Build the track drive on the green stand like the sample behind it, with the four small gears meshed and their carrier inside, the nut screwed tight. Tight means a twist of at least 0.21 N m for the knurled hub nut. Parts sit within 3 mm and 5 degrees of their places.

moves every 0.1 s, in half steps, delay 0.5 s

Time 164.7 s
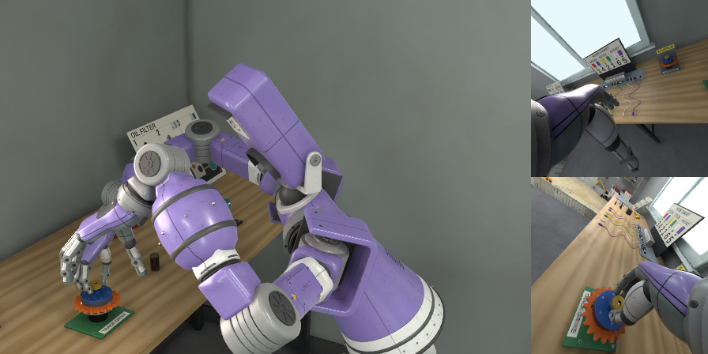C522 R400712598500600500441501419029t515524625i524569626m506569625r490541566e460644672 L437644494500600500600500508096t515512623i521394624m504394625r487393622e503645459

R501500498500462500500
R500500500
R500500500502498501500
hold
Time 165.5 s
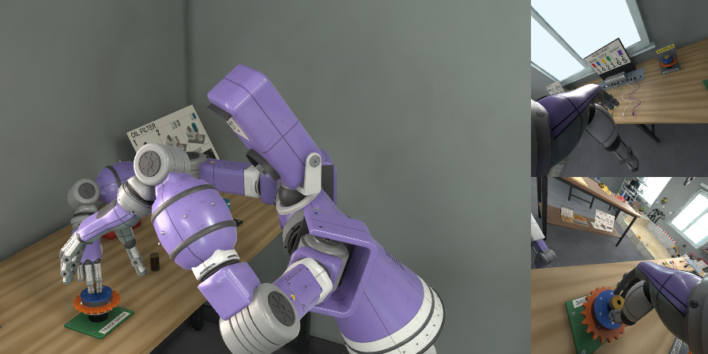C522 R400712599501600499523499403029t515524625i524569626m506569625r490541566e452662661 L436644495500600500600500508096t515512623i521394624m504394625r487393622e503645459

Ri500499500m500495500
Rt500508498i500497499m500498499
Rt501515496i499496498m500497498r500500498
Rt501518495i499494498m500496497r500500497
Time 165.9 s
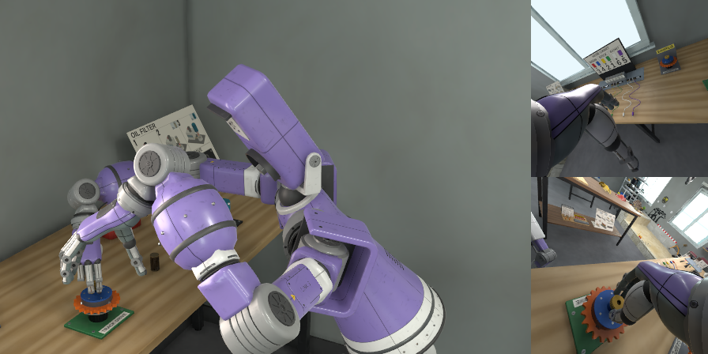C522 R400712599500600500523500403026t515526625i524566626m506566626r490541566e452661661 L436644495500600500600500508096t515512623i521394624m504394625r487393622e503645459

Rt501516496m500495498
R500500500500512500500m500494498r500500497
R500500500500538500500t502516496i499493498m500493498r500500497
R500500500500566500500
R500500500500584500500r500501497e536468558
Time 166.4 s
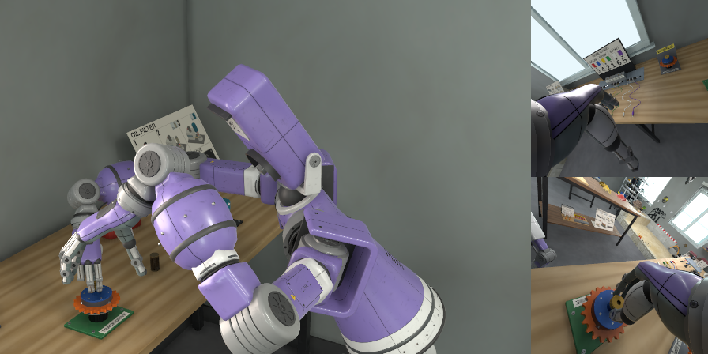C522 R400712599500600500523500403022t515526625i524564625m506564625r490541565e452661661 L436644495500600500600500508096t515512623i521394624m504394625r487393622e503645459

R500500500500590500500m499493497
R500500500500588500500
R500500500498584499500r500501498e516456519
R501500498498580499500e508466507
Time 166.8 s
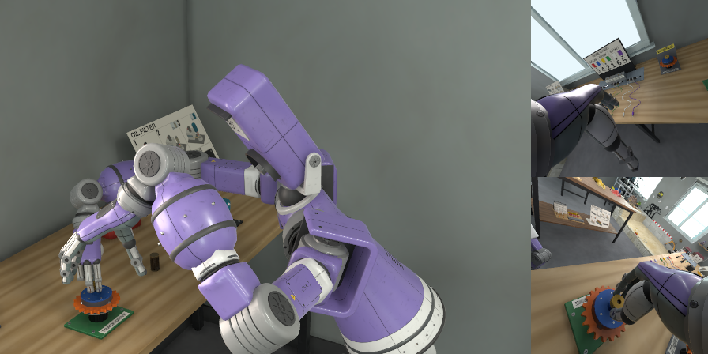C522 R400712599500600500512500401021t515528625i524564625m507564625r490541561e453661664 L436644495500600500600500508096t515512623i521394624m504394625r487393622e503645459

R503500499500584500500e501488498 Le495502502
R501500498500588500500
R500500500500594500500
R498500499500604500500e468496449
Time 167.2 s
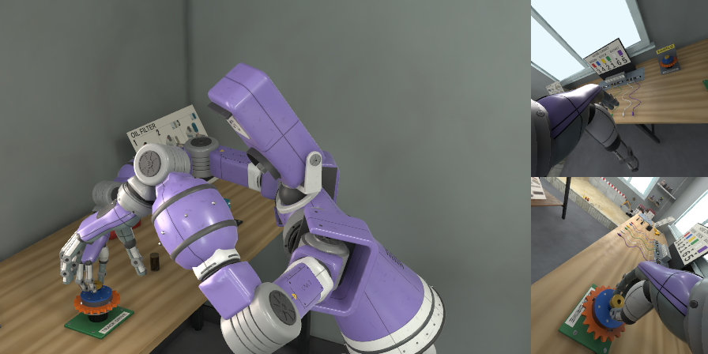C522 R400712599500600501453501412021t515528625i524564625m506564625r490542558e460654674 L437644495500600500600500508096t515512623i521394624m504394625r487393622e503645459

R498500499500614500500
R499500497500616500500e454492412
R498500499503616499500
R500500500503616499500
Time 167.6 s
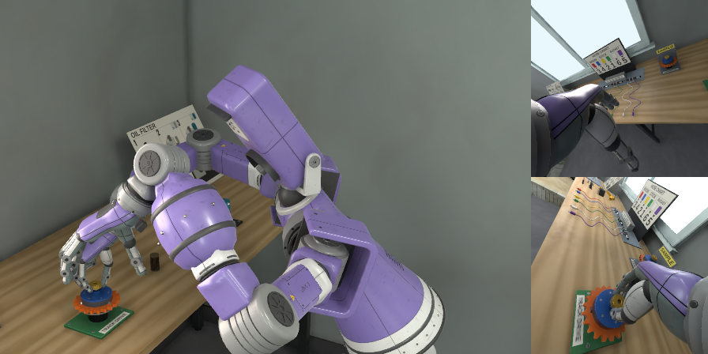C522 R400712599500600500412500453021t515528624i524564625m506564625r490542557e460650674 L436644495500600500600500508096t515512623i521394624m504394625r487393622e502645459

R500500500503618499500e468514400
R501502498503620499500e477490393
R503500499503620497500e486468390
R501498498501618498500e492478396
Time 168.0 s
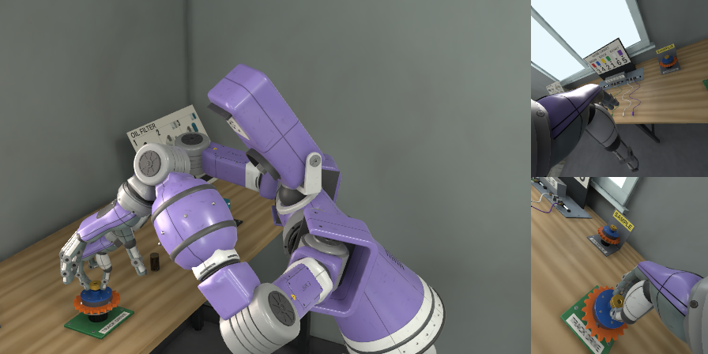C522 R400712599500600499404500528021t515528625i524564625m506564625r490542557e453649661 L437644495500600500600500508096t515512623i521394624m504394625r487393622e503645459

R501500498501610498500
R501500498501596498500t504516496i498492498r500501499e498522431
R503500499501574498500
R501498498500540500500
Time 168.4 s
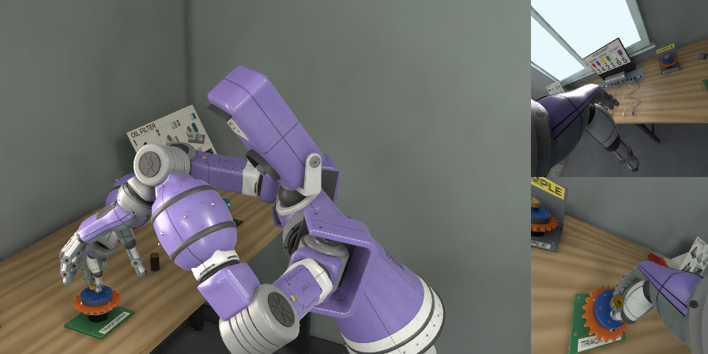C522 R400713599499600499455500589021t514528625i524564625m506564625r490542557e446650642 L437644495500600500600500508096t515512623i521394624m504394625r487393622e503646459

hold
hold
hold
R500500500500498500500t501509498i499495499m500495499
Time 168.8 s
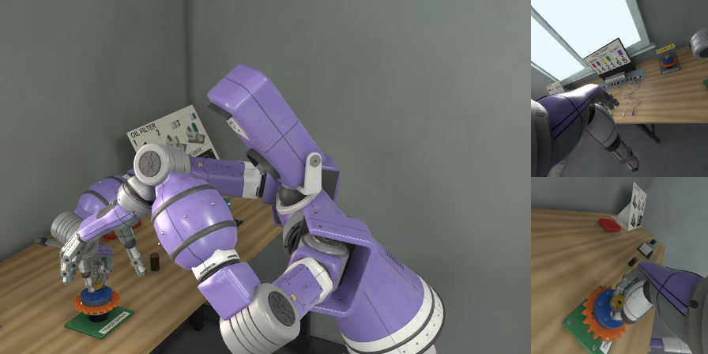C522 R400712599500600500529500596021t515528625i524564625m506564625r490543556e445649624 L436644495500600500600500508096t515512623i521394624m504394625r487393622e503645459

R500500500500496500500t500501500i500499500m500499500
R500502500500496500500t500499500i500501500m500501500
R500502500498492499500t500499500i500501500m500502500
R500502500498468499500t500498500i500502500m500502500e500482517
